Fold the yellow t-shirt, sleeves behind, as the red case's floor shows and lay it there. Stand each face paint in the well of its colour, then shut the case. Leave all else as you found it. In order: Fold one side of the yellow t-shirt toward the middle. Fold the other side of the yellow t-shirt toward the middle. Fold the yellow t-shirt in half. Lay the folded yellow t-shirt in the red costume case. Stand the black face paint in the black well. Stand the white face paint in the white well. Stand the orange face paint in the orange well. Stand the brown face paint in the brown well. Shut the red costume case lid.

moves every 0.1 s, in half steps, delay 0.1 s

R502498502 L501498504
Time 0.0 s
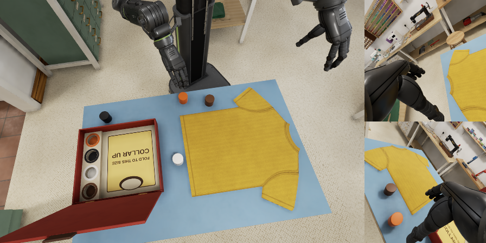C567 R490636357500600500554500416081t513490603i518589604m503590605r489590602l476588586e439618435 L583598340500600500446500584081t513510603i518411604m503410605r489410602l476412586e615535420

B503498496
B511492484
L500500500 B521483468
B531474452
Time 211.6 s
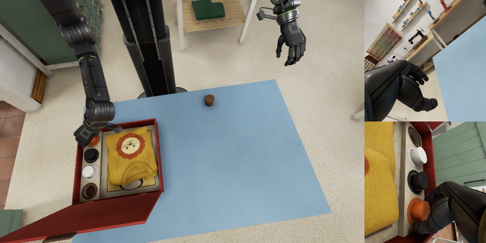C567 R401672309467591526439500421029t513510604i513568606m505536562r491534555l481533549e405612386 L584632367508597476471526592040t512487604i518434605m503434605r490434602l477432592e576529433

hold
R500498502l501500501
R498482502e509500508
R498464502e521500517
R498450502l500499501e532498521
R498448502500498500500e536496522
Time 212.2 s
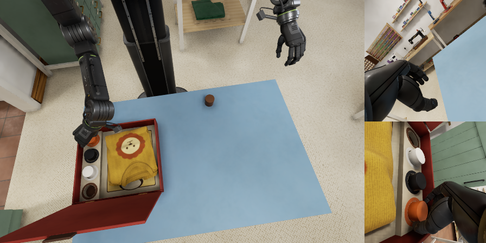C567 R401669309467591526439500421029t513510604i513568606m505536562r491534555l482533550e406612387 L584632367508597476471526592040t512487604i518434605m503434605r490434602l477432592e576529433

R498456502500494502500e525496519
R498464500500488502500e505500515
R503472496500482502500e487502512
R507476493500478500500e476502507
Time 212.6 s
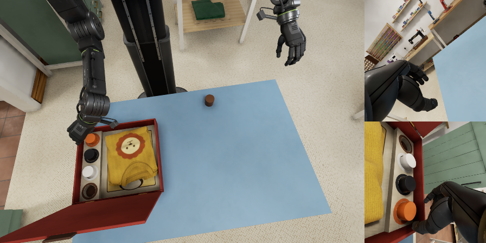C567 R401661309466591525441500419029t513510604i513568606m505536562r491534555l482532550e410612390 L584632367508597476471526592040t512487604i518434605m503434605r490434602l477432592e576529432

R513478488500474500500e471502502
R517478485500472500500e474502499
R522480482500472500500e478502497
R524482481500470498500
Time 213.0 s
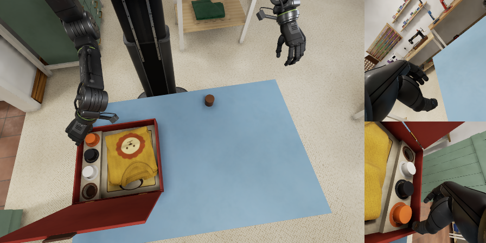C567 R403657307462590519454500411029t513510604i513568606m505536562r491534555l482532550e406612391 L584631367508597476471526592040t512487604i518434605m503434605r490434602l477432592e576529432

R526486483500470498500
R529486488500468498500
R527488495498466500500
R528490502498466500500
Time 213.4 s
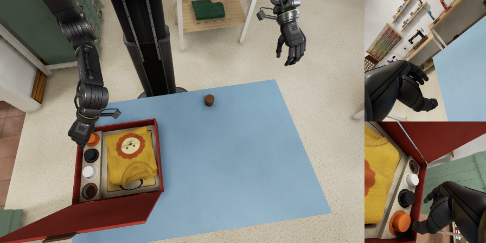C567 R407654303459591513470500404029t513510604i513568606m505536562r491534555l482532550e403612391 L584632367508597476471526592040t512487604i518434605m503434605r490434602l477432592e576529432

R529490506500464500500
R529492506500464500500
R531492508500464498500
R533492507500462498500
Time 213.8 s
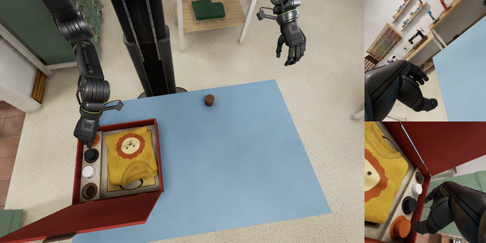C567 R413652303457590503491500400029t513510604i513568606m505536562r491534555l482532550e399612393 L584631367508597476471526592040t512487604i518434605m503434605r490434602l477432592e576529433

R537492510500462498500
R539494510500460500500
R541494510500460500500
R541494509500460500500e461496490
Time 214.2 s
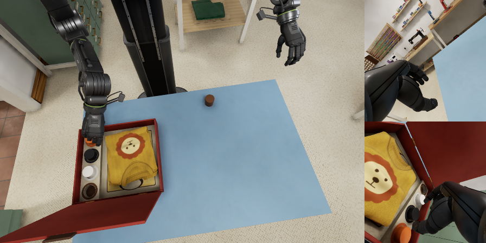C567 R419651304458590494514500401029t513510604i513568606m505536562r491534555l482532550e395612395 L584631367508597476471526592040t512487604i518434605m503434605r490434602l477432592e576529432

R545494509500460498500e458496485
R545496509500460498500
R547496510500458498500
R551494511500458500500
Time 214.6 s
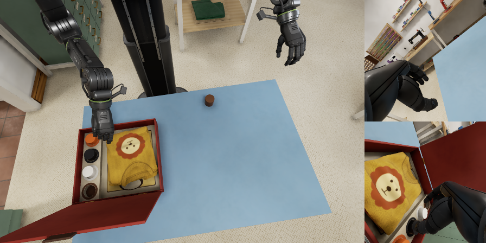C567 R427650306460590484537500407029t513510604i513568606m505536562r491534555l482532550e389611393 L584632367508597476471526592040t512487604i518434605m503434605r490434602l477432592e576529433

R553494511500458500500
R555496511500458500500
R557496512500458498500
R557494512500458498500
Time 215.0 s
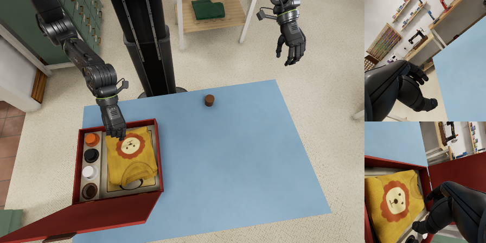C567 R437649307465590474559500420029t513510604i513568606m505536562r491534555l482532550e385611390 L584632367508597476471526592040t512487604i518434605m503434605r490434602l477432592e576529433

R559494512500458498500
R559494512500456498500
R563494511500456498500
R563494511500458498500
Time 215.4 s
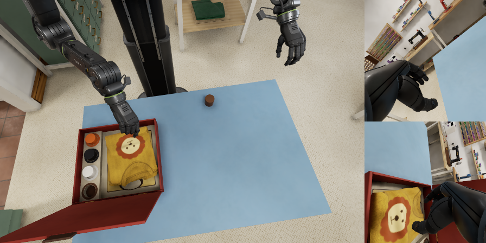C567 R448649309473590467578500437029t513510604i513568606m505536562r491534555l482532550e384610385 L584631367508597476471526592040t512487604i518434605m503434605r490434602l477432592e576529433

R565494511500460500500
R567492514500460500500
R570492517502460500500
R574490519502460498500
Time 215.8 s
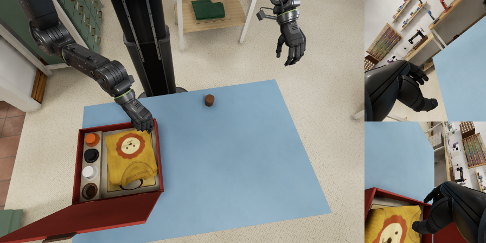C567 R460648310482590461591500458029t513510604i513568606m505536562r491534555l482532550e384610378 L584631367508597476471526592040t512487604i518434605m503434605r490434602l477432592e576529433

R578490526502462498500
R585488532500464498500
R588488539500464498500e540494457
R589490543500464498500e543492458
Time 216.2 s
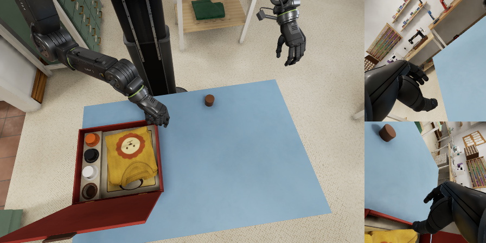C567 R474646314491590458598501480029t513510604i513568606m505536562r491534555l482532550e389609371 L584631367508597476471526592040t512487604i518434605m503434605r490434602l477432592e576529433

R589490545500466498500e547492463
R588490547500466498500
R584490548500468500500
R579490551500468500500
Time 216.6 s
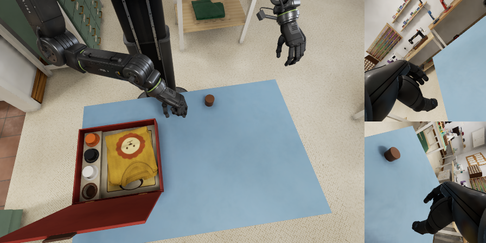C567 R490645322500590457600500501029t513510604i513568606m505536562r491534555l482532550e397608365 L584632367508597476471526592040t512487604i518434605m503434605r490434602l477432592e576529432

R573490550500468500500
R568492549500470498500
R562492546502472498500
R554492546502476498500
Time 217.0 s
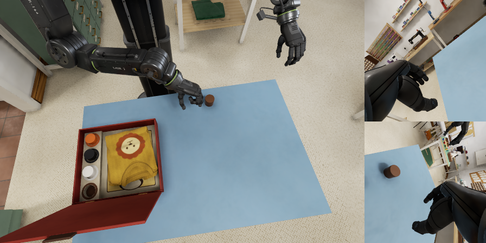C567 R504643330508590458598501520029t513510604i513568606m505536562r491534555l482532550e406607361 L584632367508597476471526592040t512487604i518434605m503434605r490434602l477432592e576529432

R548492547500480500500
R543494548500486500500e535494497
R538494551500490498500e532492492
R534496552500492498500e528488485
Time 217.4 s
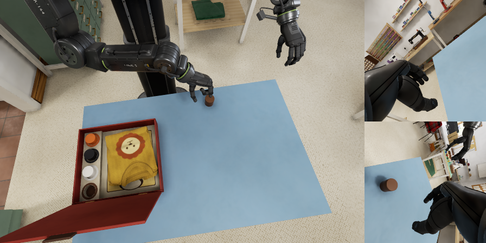C567 R513642338513590459595501532029t513510604i513568606m505536562r491534555l482532550e413605360 L584632367508597476471526592040t512487604i518434605m503434605r490434602l477432592e576529433

R530494551500492498500e524486481
R526496550500494500500e524484481
R523496548500494500500e524484481
R521496545500494500500e524484481
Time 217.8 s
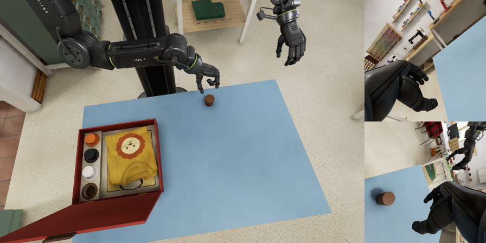C567 R519642346515590460593500536029t513510604i513568606m505536562r491534555l482532550e417603358 L584632367508597476471526592040t512487604i518434605m503434605r490434602l477432592e576529433

R514498531e517488485
hold
hold
hold
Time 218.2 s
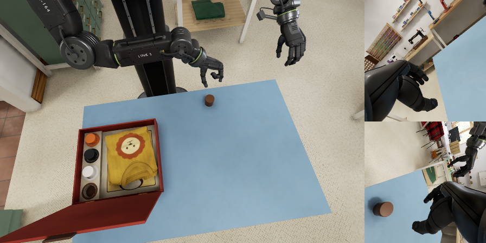C567 R522641352516590460592501538029t513510604i513568606m505536562r491534555l482532550e420601355 L584632367508597476471526592040t512487604i518434605m503434605r490434602l477432592e576529433

hold
R498506502e502508500 L498506502e500510500
R498522502e502524500 L498522502e500524500
R498540502e502540500 L498540502e500542498
R498556502e502550502 L498556502e504556493
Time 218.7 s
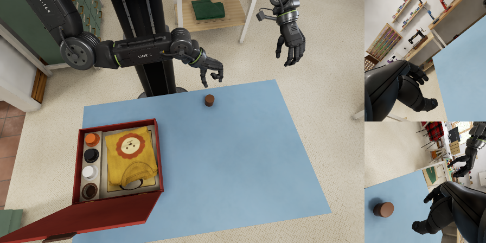C567 R522643352516590460592500539029t513510604i513568606m505536562r491534555l482532550e420603355 L584633367508597476471526592040t512487604i518434605m503434605r490434602l477432592e576530432

R498560502e504552503 L498560502e504558491
R498558502e504552503 L498558500e504556493
R498552502e502552500 L498552500e500554498
R498550502e502552500 L498548502e500552502
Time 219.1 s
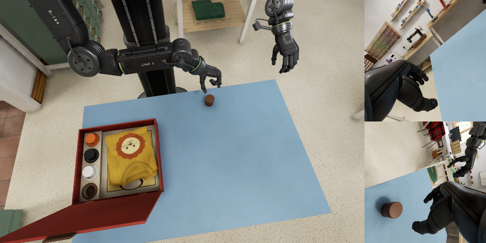C567 R522653352516590460592500539029t513510604i513568606m505536562r491534555l482532550e420611355 L584643367508597476471526592040t512487604i518434605m503434605r490434602l477432592e576540431

R498542502e502550498 L498540502e496546507
R498526502e503538496 L498526502e494534509
Re502522498
hold
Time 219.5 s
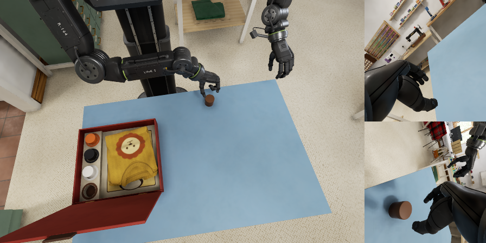C567 R522661352516590460592500539029t513510604i513568606m505536562r491534555l482532550e420620355 L584651367508597476471526592040t512487604i518434605m503434605r490434602l477432592e576548432

R498500502
hold
hold
R498504502t500499500i500501500
R497510504t500496500i500504500
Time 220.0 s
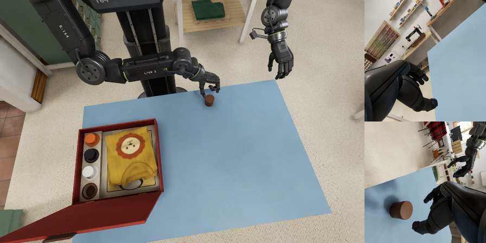C567 R522661352516590460592500539029t513510604i513568606m505536562r491534555l482532550e420621355 L584651367508597476471526592040t512487604i518434605m503434605r490434602l477432592e576548433

R497518505502500500500
R497522505
R497526504t500498500
R498528502
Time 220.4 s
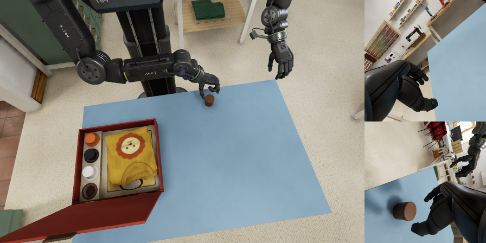C567 R522664353516591461592500539035t513507604i513572606m505536562r491534555l482532550e420621356 L584651367508597476471526592040t512487604i518434605m503434605r490434602l477432592e576548433

R498528502
R498528502
R498528502
R498526502
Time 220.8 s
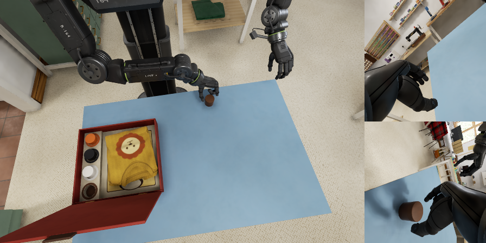C567 R522669353516591461592500539035t512506604i513572606m505536562r491534555l482532550e420622357 L584651367508597476471526592040t512487604i518434605m503434605r490434602l477432592e576548433

R498522502
R498518502
hold
hold
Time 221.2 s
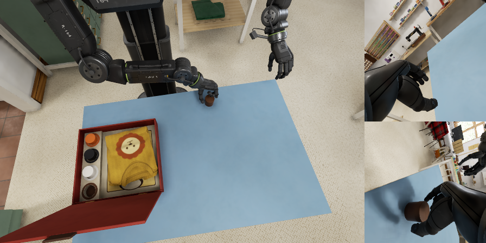C567 R522673353516591461592500539035t512506604i513572606m505536562r491534555l482532550e421622358 L584651367508597476471526592040t512487604i518434605m503434605r490434602l477432592e576548433

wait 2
Rt500505500i500496500
hold
Rt500505500i500496500
Rt500505500i500496500
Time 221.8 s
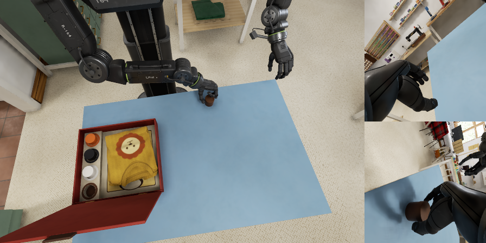C567 R522673353516591461592500539030t513510604i513569606m505536562r491534555l482532550e421622358 L584651367508597476471526592040t512487604i518434605m503434605r490434602l477432592e576548433

Ri500495500
Rt500504500i500495500
Rt500504500i500494500
Rt500502500i500497500
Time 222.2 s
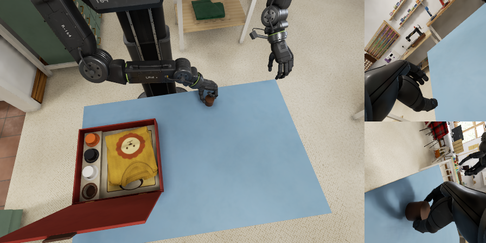C567 R522673353516591461592500539024t513513605i513564606m505536562r491534555l482532550e421622358 L584651367508597476471526592040t512487604i518434605m503434605r490434602l477432592e576548433

Rt501507499i501493499m500500499r500500499l500501499
Rt501512498i501488497m500500497r500500497l501500498
Rt501514498i501487497
Rt501515497i501485497m500500497l501500498
Rm500500497r500500498l501500498
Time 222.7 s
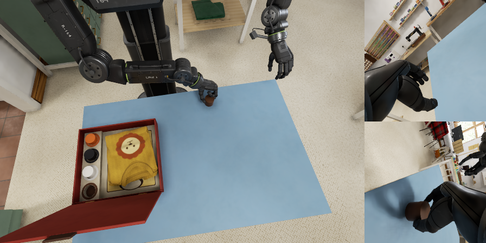C567 R522673353516591461592500539023t513514604i513563605m505536560r491534553l482533549e421622358 L584651367508597476471526592040t512487604i518434605m503434605r490434602l477432592e576548433

Ri502486497r500500498
Rm500500497r500500498l500500498
hold
Rm500500497r500500498l500500498
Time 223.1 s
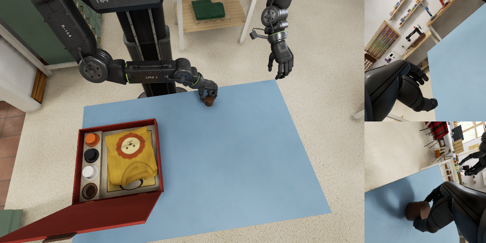C567 R522673353516591461592500539022t513515604i513563605m505536557r492534551l483533547e421622358 L584651367508597476471526592040t512487604i518434605m503434605r490434602l477432592e576548433

hold
hold
Rm500501498r500501498l500501499
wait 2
R500492502
R500484500500502500500r500501499l500501499
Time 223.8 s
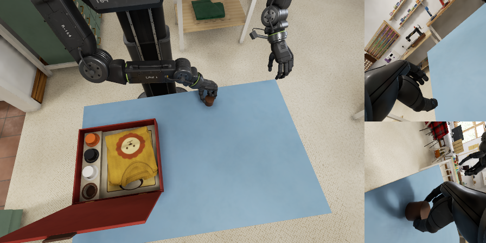C567 R522673353516591461592500539023t513515604i513563605m505537553r492535548l482534544e421622358 L584651367508597476471526592040t512487604i518434605m503434605r490434602l477432592e576548433

R500472500
R498466500
R498462502500502500500
R498462502500504498500
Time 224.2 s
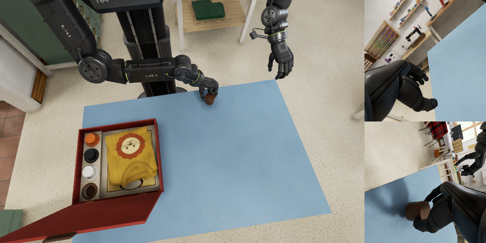C567 R522669353516591461593500538023t513515604i513563605m505537553r492536547l482535543e420622358 L584651367508597476471526592040t512487604i518434605m503434605r490434602l477432592e576548433

R498462502
R498464502
R498466502500502500500e504492489
R498472502e505490485
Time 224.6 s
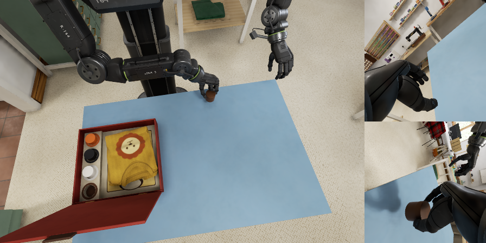C567 R522663353516591461593500536023t513515604i513563605m505537553r492536547l482535543e420622357 L584651367508597476471526592040t512487604i518434605m503434605r490434602l477432592e576548433

R498482502e505492487
Re504496493
hold
hold
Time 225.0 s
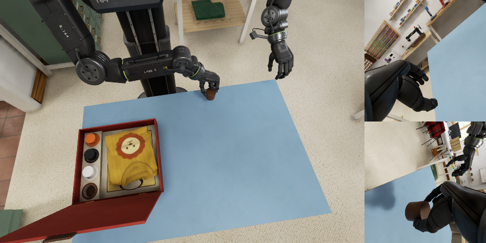C567 R522660353515591461593500536023t513515604i513563605m505537553r492536547l482535543e420621355 L584651367508597476471526592040t512487604i518434605m503434605r490434602l477432592e576548433

R493494486500504500500
R487490473500508500500
R480486459498510500500e487488473
R477484454498510500500e484480460
R472482449498512500500e480480459
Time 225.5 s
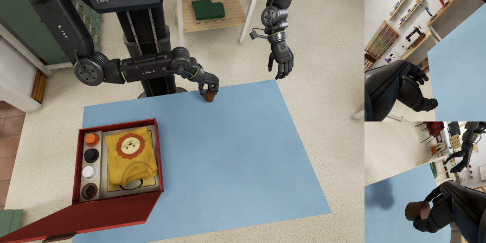C567 R521659349514591461595500532023t513515604i513563605m505537553r492536547l482535543e419620353 L584651367508597476471526592040t512487604i518434605m503434605r490434602l477432592e576548433

R470482447500512500500
R467482444500514500500
R463482443500514500500
R459484442500516500500
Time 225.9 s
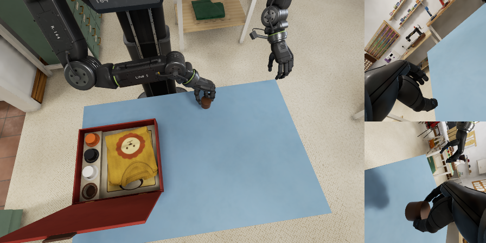C567 R516656340511591459597500526023t513515604i513563605m505537553r492536547l482535543e414617347 L584651367508597476471526592040t512487604i518434605m503434605r490434602l477432592e576548432

R455486442498516500500
R449490440498518500500
R445492440498518500500
R439494440500518500500
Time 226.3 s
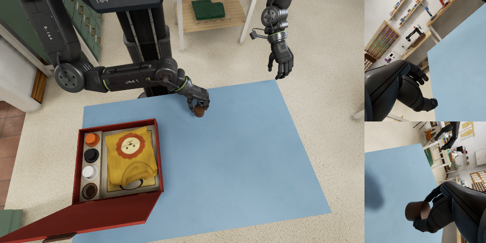C567 R508654330507591458599500516023t513515604i513563605m505537553r492536547l482535543e408617344 L584651367508597476471526592040t512487604i518434605m503434605r490434602l477432592e576548432

R435494440500518500500
R429496440500520502500
R425494439500520500500e445498501
R418496440500520500500e442500504
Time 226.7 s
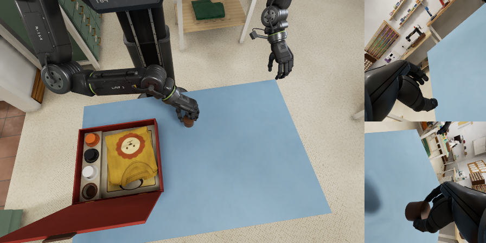C567 R498653319503591458600500505023t513515604i513563605m505537553r492536547l482535543e399616343 L584651367508597476471526592040t512487604i518434605m503434605r490434602l477432592e576548432

R416496440500520500500
R412496441498522502500
R412496441498522502500
R410496441500522500500
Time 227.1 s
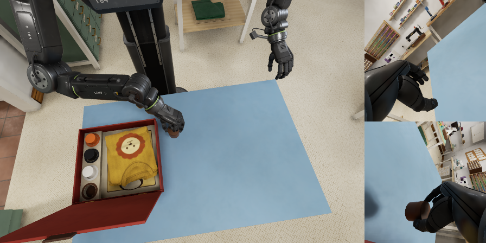C567 R483652308497591458600500493023t513515604i513563605m505537553r492536547l482535543e389615343 L584651367508597476471526592040t512487604i518434605m503434605r490434602l477432592e576548433

R410496441500522500500
R408498442500522500500
R409500444500520500500
R409498446500520500500
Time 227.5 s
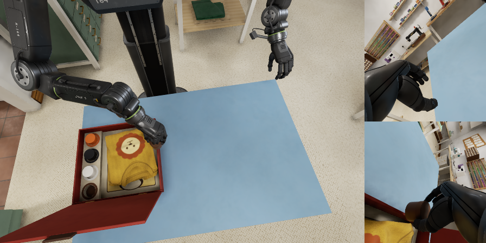C567 R468652298492591459598500480023t513515604i513563605m505537553r492536547l482535543e378613344 L584651367508597476471526592040t512487604i518434605m503434605r490434602l477432592e576548433

R407498446498520500500
R407498448498522502500
R406500450498522502500
R408500452500520500500
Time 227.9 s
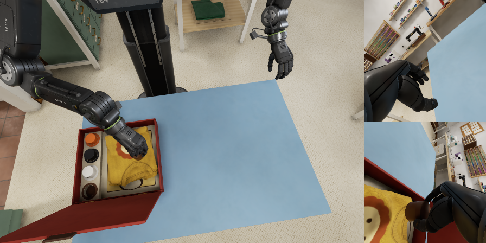C567 R452652288487591460595500469023t513515604i513563605m505537553r492536547l482535543e369609346 L584651367508597476471526592040t512487604i518434605m503434605r490434602l477432592e576548433

R410500453500520500500
R412500453500520500500
R415500456500518500500
R419502457500518500500
